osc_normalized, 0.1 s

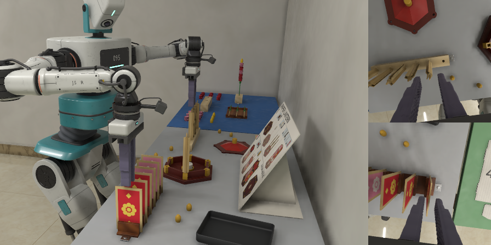R 452 -450 161, 0 0 -100, 18 -98 0, 20. L 371 258 207, 0 0 -100, 18 -98 0, 32. Base. Camera 869 -1168 559, -33 90 -28, 93 36 3

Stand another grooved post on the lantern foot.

[0.000, 0.000, 0.000, 0.000, 0.000, 0.000, 0.69, 0.001, 0.000, -0.014, 0.000, 0.000, 0.000, 0.50, 0.000, 0.000, 0.000]
